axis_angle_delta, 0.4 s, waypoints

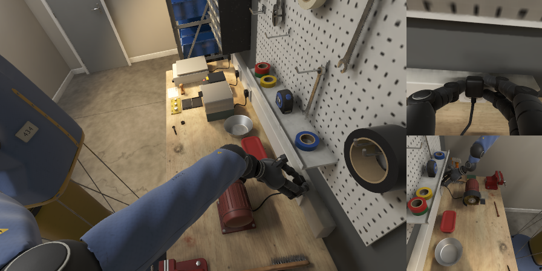R 1026 -247 184, 79 -2 -62, -1 -100 2, 30, tips 0 -26 176, 15 26 178, -15 26 178. Camera 736 -604 885, -2 69 -72, 98 -13 -15

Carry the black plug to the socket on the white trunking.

position: -0.9 0.0 -1.1; rotation: 0.34 0.94 -0.01 0.7; gripper: 1.6; thumb: 0.0 0.8 -0.2; index: 0.0 -0.7 -0.2; middle: 0.0 -0.7 -0.2
